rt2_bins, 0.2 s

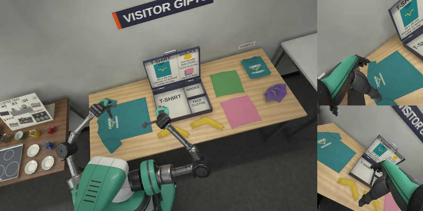R 351 -351 1246, 0 0 -100, 100 0 0, 96, tips 15 -12 123, 21 106 124, 4 106 125, -13 107 122, -28 104 102. L 539 -24 1215, 0 0 -100, -100 0 0, 96, tips 15 12 123, 21 -106 124, 4 -106 125, -13 -107 122, -28 -104 102. Base. Camera -119 -394 2270, 49 3 -87, -22 -96 -16

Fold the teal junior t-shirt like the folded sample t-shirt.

0 128 128 128 128 128 128 0 128 128 128 128 128 128 128 128 128 128 128 128 128 128 128 128 128 128 128 128 128 0 128 128 128 128 128 128 128 128 128 128 128 128 128 128 128 140 140 125
